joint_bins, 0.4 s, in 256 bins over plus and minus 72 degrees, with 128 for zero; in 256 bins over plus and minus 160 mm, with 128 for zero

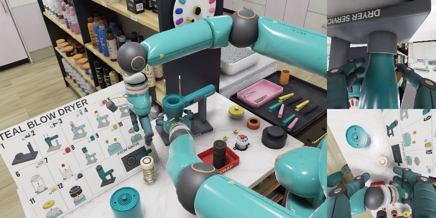R joints 104 38 -81 71 -79 88 -85, 545 -71 211, 1 1 -100, 75 -66 0, 51, tips 0 -35 145, 12 33 146, -12 33 146. L joints 90 -4 -101 42 -42 -9 51, 571 -312 84, 50 -80 -34, 85 53 0, 74, tips 0 46 145, 12 -45 147, -12 -45 147. Torso joints 479. Base. Camera 197 410 735, 40 -69 -60, -89 -45 -8

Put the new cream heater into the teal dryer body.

120 125 121 129 123 115 129 103 128 128 128 128 128 128 128 128 128 130 129 126 130 130 127 128 151 128 128 128 128 128 128 128 128 128 127 128 128 128
